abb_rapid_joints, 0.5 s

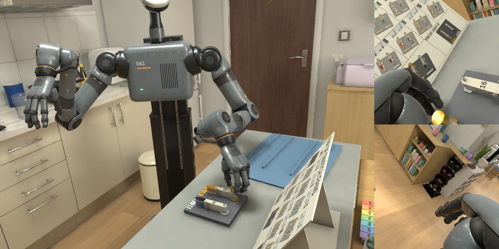R joints 19 38 9 138 41 -115 29, 480 -301 325, 0 1 -100, 100 0 0, 96, tips 17 -13 122, 29 106 123, 6 107 125, -18 107 121. L joints 0 33 -22 119 -2 -86 64, 506 288 68, 0 -1 -100, -84 -54 0, 32, tips 17 -23 123, 26 -72 124, 6 -72 125, -13 -41 67. Torso joints 706. Base. Camera 1338 241 596, -93 -10 -34, -8 99 -7
T_ROB_R: MoveAbsJ [19.4,38.4,8.7,137.6,41.0,-114.7,28.8], vmax, fine, tool0;
T_ROB_R: g_MoveTo 96.0;
T_ROB_R: Set_thumb [16.9,-12.7,121.9];
T_ROB_R: Set_index [29.1,106.0,123.5];
T_ROB_R: Set_middle [5.6,107.0,124.6];
T_ROB_R: Set_ring [-18.0,106.8,121.1];
T_ROB_L: MoveAbsJ [-0.5,33.3,-22.0,118.7,-2.1,-85.9,64.0], vmax, fine, tool0;
T_ROB_L: g_MoveTo 32.4;
T_ROB_L: Set_thumb [16.9,-23.1,123.4];
T_ROB_L: Set_index [25.8,-71.9,124.5];
T_ROB_L: Set_middle [5.6,-72.0,124.6];
T_ROB_L: Set_ring [-13.1,-40.5,66.5];
Set_torso [706.0];
Set_base [0.0,0.0,0.0];

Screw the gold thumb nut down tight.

T_ROB_R: MoveAbsJ [19.3,38.4,8.7,137.8,41.0,-114.8,28.9], vmax, fine, tool0;
T_ROB_R: Set_thumb [16.8,-12.7,121.9];
T_ROB_L: MoveAbsJ [10.6,17.2,-22.2,103.5,-18.1,-111.8,93.3], vmax, fine, tool0;
T_ROB_L: g_MoveTo 33.7;
T_ROB_L: Set_thumb [16.8,-22.0,123.3];
T_ROB_L: Set_index [25.8,-72.5,124.5];
T_ROB_L: Set_middle [5.6,-72.0,124.8];
T_ROB_L: Set_ring [-13.1,-40.0,67.5];
